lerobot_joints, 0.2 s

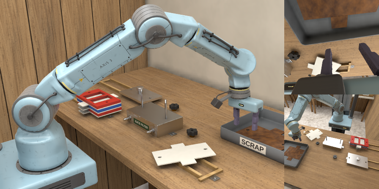R joints 35 53 21 75 -39 66 -36, 629 -258 90, -1 -2 -100, 13 -99 2, 56. Torso joints 523. Base. Camera -273 -1059 634, 52 78 -35, 82 -57 -5
{"j1.pos": 35.0, "j2.pos": 52.6, "j3.pos": 20.6, "j4.pos": 74.7, "j5.pos": -39.4, "j6.pos": 66.3, "j7.pos": -35.5, "grip.pos": 78, "t1.pos": 523.2, "forward.pos": 0.0, "left.pos": 0.0, "turn_left.pos": 0.0}

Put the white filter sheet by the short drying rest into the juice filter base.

{"j1.pos": 39.4, "j2.pos": 46.9, "j3.pos": 22.7, "j4.pos": 87.1, "j5.pos": -40.6, "j6.pos": 60.4, "j7.pos": -43.3, "grip.pos": 78, "t1.pos": 523.1, "forward.pos": 0.0, "left.pos": 0.0, "turn_left.pos": 0.0}
